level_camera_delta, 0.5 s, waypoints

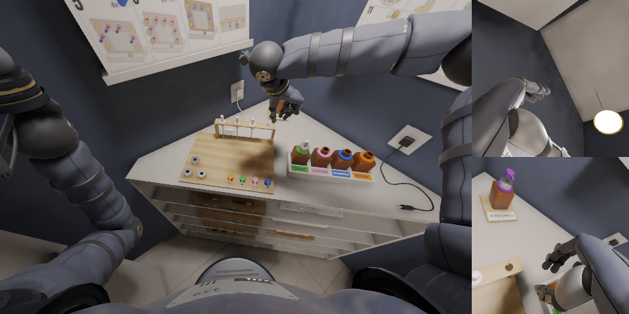R 143 337 436, 0 100 0, 84 0 54, 24, tips 15 27 124, 24 64 125, 6 67 125, -10 40 66, -22 39 59. L -232 -43 208, 62 -70 35, 67 71 24, 96, tips 15 12 123, 21 -106 124, 4 -106 125, -13 -107 122, -28 -104 102. Camera 1393, 0 78 62, 100 0 0

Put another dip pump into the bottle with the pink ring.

R424526555501458500499t500501501i500501500m500498501r500500500l501500500 L500500500
